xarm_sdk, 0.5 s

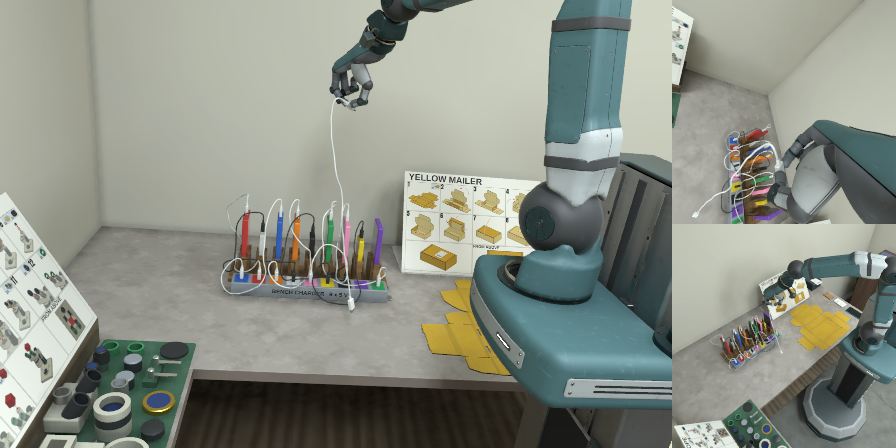R 330 -414 511, -11 -2 -99, 64 -76 -5, 3, tips 19 33 107, 18 57 108, 7 45 63. Base. Camera 480 731 707, -12 -92 -37, -99 9 10
arm.set_servo_cartesian([329.7, -413.6, 510.5, -176.9, 5.7, 40.5])
arm.set_gripper_position(23)
arm.move_thumb(18.6, 33.4, 107.0)
arm.move_index(18.4, 56.6, 108.3)
arm.move_middle(6.7, 45.2, 62.9)
base.move(0.0, 0.0, 0.0)

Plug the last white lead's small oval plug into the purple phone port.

arm.set_servo_cartesian([329.8, -413.6, 510.5, -176.9, 5.6, 40.5])
arm.set_gripper_position(0)
arm.move_thumb(18.6, 49.4, 98.0)
arm.move_index(21.5, 40.4, 97.1)
arm.move_middle(6.7, 44.6, 63.5)
base.move(-138.9, 0.0, 0.0)
